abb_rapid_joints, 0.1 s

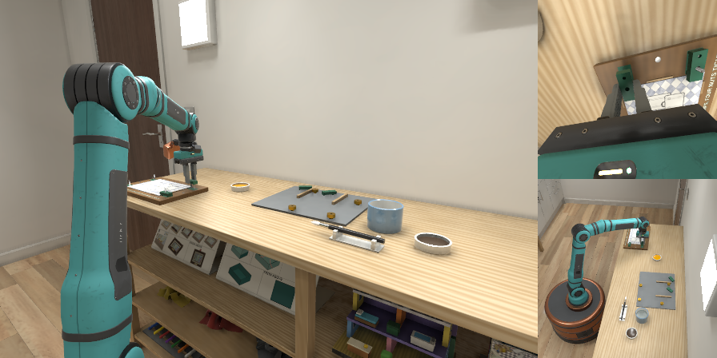R joints -51 10 94 0 75 -54, 504 538 896, 0 0 -100, -97 -26 0, 21. Base. Camera 36 -621 1180, 58 78 -23, 80 -60 -2
MoveAbsJ [-50.6,10.5,94.1,-0.2,75.5,-54.2], vmax, fine, tool0;
g_MoveTo 21.4;
Set_base [0.0,0.0,0.0];

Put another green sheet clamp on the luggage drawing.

MoveAbsJ [-50.6,10.6,95.2,-0.2,74.2,-54.3], vmax, fine, tool0;
g_MoveTo 0.5;
Set_base [0.0,-0.1,0.0];
